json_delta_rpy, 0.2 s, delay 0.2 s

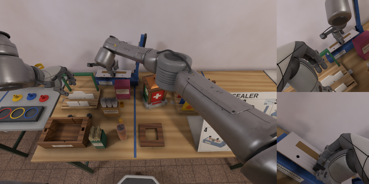R 735 193 96, 4 -2 -100, 100 0 4, 7, tips 17 39 134, 26 62 135, 7 62 135, -11 47 60. L 484 320 239, 9 -5 -99, -100 3 -9, 40, tips 14 -23 134, 25 -79 135, 7 -79 135, -11 -43 72. Base. Head 2 50. Camera 133 7 654, 64 2 -77, 4 -100 0

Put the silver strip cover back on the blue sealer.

{"right": {"position": {"x": -0.5, "y": 0.4, "z": -0.6}, "grip": 0.00}}
